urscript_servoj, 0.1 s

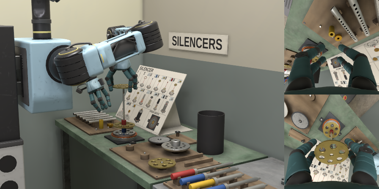R joints 107 3 -93 91 -80 82 139, 408 105 222, 13 11 -99, -63 78 0, 68, tips 19 -44 132, 19 40 133, -19 52 132, -19 -52 131. L joints 81 93 -93 129 87 -56 -99, 409 287 104, 30 -30 -90, 71 71 0, 31, tips 19 24 131, 19 -24 131, -19 -24 131, -19 23 131. Torso joints 660. Base. Camera -359 -1374 502, 50 85 -18, 86 -51 0
servoj([1.8755, 0.0535, -1.6191, 1.5812, -1.3926, 1.4225, 2.4219]) # right
rq_move(99) # right
set_thumb([0.019, -0.044, 0.132]) # right
set_index([0.019, 0.040, 0.133]) # right
set_middle([-0.019, 0.052, 0.132]) # right
set_ring([-0.019, -0.052, 0.131]) # right
servoj([1.4150, 1.6181, -1.6164, 2.2596, 1.5144, -0.9753, -1.7303]) # left
rq_move(184) # left
set_thumb([0.019, 0.024, 0.131]) # left
set_index([0.019, -0.024, 0.131]) # left
set_middle([-0.019, -0.024, 0.131]) # left
set_ring([-0.019, 0.023, 0.131]) # left
set_torso([0.660])
set_base([0.000, 0.000, 0.0000])

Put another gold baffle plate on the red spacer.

servoj([1.8645, 0.0480, -1.6320, 1.5787, -1.3987, 1.4176, 2.4219]) # right
rq_move(101) # right
set_middle([-0.019, 0.039, 0.133]) # right
set_ring([-0.019, -0.039, 0.132]) # right
servoj([1.3721, 1.6679, -1.6623, 2.2633, 1.5152, -0.8235, -1.7980]) # left
rq_move(189) # left
set_thumb([0.019, 0.023, 0.131]) # left
set_index([0.019, -0.023, 0.131]) # left
set_middle([-0.019, -0.023, 0.131]) # left
set_base([0.000, 0.000, -0.0001])
